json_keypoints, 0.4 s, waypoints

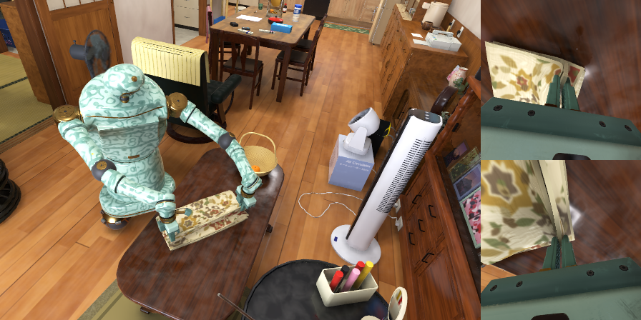R 702 63 516, 8 4 -100, 99 12 9, 6. L 650 430 513, -16 -6 -98, 98 10 -17, 5. Camera 1501 -82 1598, -69 38 -62, 42 90 9
{"right": {"points": [691.6, 58.2, 635.7, 689.0, 62.0, 515.1, 714.5, 65.0, 517.4]}, "left": {"points": [669.2, 436.9, 631.6, 662.0, 430.8, 511.3, 637.2, 428.2, 515.6]}}

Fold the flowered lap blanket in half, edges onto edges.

{"right": {"points": [691.3, 56.3, 624.2, 695.2, 61.9, 503.9, 714.9, 64.2, 506.3]}, "left": {"points": [672.1, 436.8, 620.0, 662.2, 430.7, 500.2, 642.6, 428.7, 503.5]}}
